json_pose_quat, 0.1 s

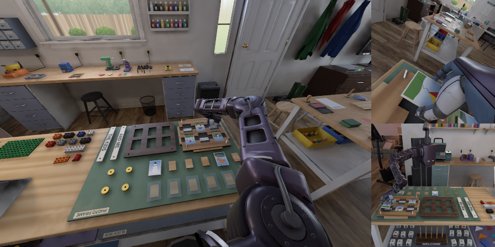R 472 -576 67, 21 -22 -95, -51 -85 8, 35, tips 12 6 104, 12 71 105, 5 36 58, -9 34 52, -18 34 46. Base. Camera 116 -57 567, 59 -48 -65, -63 -77 0
{"arm": {"position": [0.472, -0.576, 0.067], "rotation": [0.079, 0.954, -0.258, 0.129], "gripper": 0.035, "thumb": [0.012, 0.006, 0.104], "index": [0.012, 0.071, 0.105], "middle": [0.005, 0.036, 0.058], "ring": [-0.009, 0.034, 0.052], "little": [-0.018, 0.034, 0.046]}, "base": [0.000, 0.000, 0.000]}

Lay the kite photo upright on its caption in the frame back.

{"arm": {"position": [0.471, -0.578, 0.053], "rotation": [0.087, 0.954, -0.257, 0.126], "gripper": 0.020, "thumb": [0.013, 0.011, 0.104], "index": [0.013, 0.067, 0.105], "middle": [0.005, 0.036, 0.059]}}
